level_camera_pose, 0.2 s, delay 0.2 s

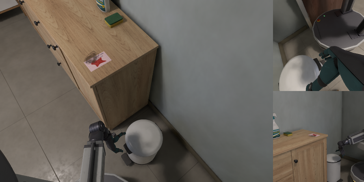R -60 1216 304, 69 64 33, -15 57 -80, 93, tips 15 -10 122, 21 103 119, 4 105 123, -13 105 119, -28 102 98. Camera 1726, 2 87 48, 100 -2 0
R485804326569564533485557420093t500500500i500500500m500500500r500500500l500500500

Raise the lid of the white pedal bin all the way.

R485814326
